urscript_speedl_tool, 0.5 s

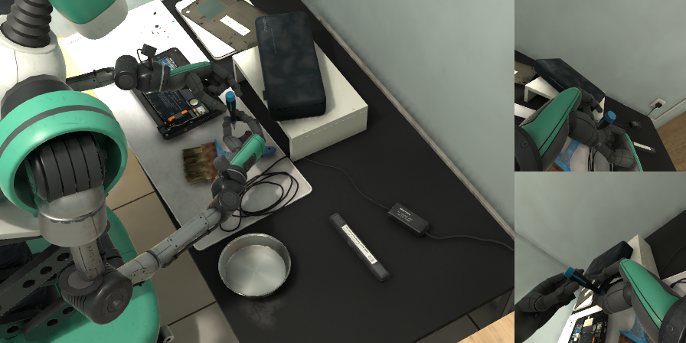R -125 1249 1099, -39 1 92, 92 -1 39, 7, tips 14 34 124, 24 56 126, 7 57 125, -10 42 56, -22 42 51. L -131 1195 1108, 73 41 -55, -60 0 -80, 20, tips 15 -22 124, 15 -72 125, 6 -43 74, -10 -41 65, -22 -40 59. Camera 1412, -5 79 61, 100 6 0

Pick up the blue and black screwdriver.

speedl(in_tool([0.000, 0.000, 0.000, 0.00, 0.00, 0.00]), a=5) # right
rq_move(255) # right
set_thumb([0.003, 0.001, 0.000]) # right
set_index([0.000, 0.000, 0.000]) # right
set_middle([0.000, 0.000, 0.000]) # right
set_ring([0.000, 0.000, 0.000]) # right
set_little([0.000, 0.000, 0.000]) # right
speedl(in_tool([0.005, 0.000, -0.065, 0.01, 0.46, 0.07]), a=5) # left
rq_move(201) # left
set_thumb([0.000, 0.000, 0.000]) # left
set_index([0.000, 0.000, 0.000]) # left
set_middle([0.000, 0.000, 0.000]) # left
set_ring([0.000, 0.000, 0.002]) # left
set_little([0.002, 0.000, 0.000]) # left
